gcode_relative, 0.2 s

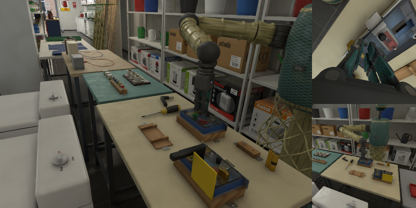R 695 -52 80, 0 -2 -100, 86 51 -1, 13. Camera 1216 625 452, -38 -83 -40, -91 41 2

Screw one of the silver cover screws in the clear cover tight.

G91 G1 X3.8 Y2.8 Z-0.5 A-0.1 B0.0 C18.2 S12.7
